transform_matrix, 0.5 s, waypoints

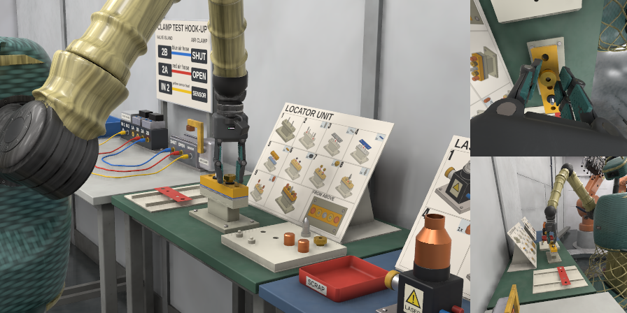R 650 2 129, -1 0 -100, -82 57 1, 35. Camera -411 -1201 520, 65 73 -21, 74 -67 0
matrix: -0.568 -0.823 -0.009 0.650 -0.823 0.568 0.001 0.002 0.004 0.008 -1.000 0.129; gripper: 0.035

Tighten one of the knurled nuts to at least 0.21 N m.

matrix: 0.372 -0.928 -0.008 0.651 -0.928 -0.372 -0.002 0.001 -0.001 0.008 -1.000 0.129
